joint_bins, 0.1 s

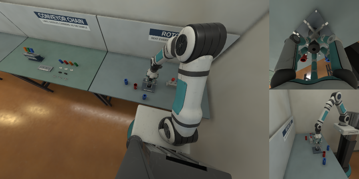R joints -20 33 116 0 30 -157, 499 160 959, 0 0 -100, -100 6 0, 43, tips 0 -29 147, 27 -9 146, 17 24 147, -17 24 147, -28 -9 146. Torso joints 799. Base. Camera 2 203 1723, 41 10 -90, 24 -97 0

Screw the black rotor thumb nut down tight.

128 128 128 128 127 122 54 128 129 128 127 129 128 127 127 128 129 127 128 129 128 127 128 128 128 128
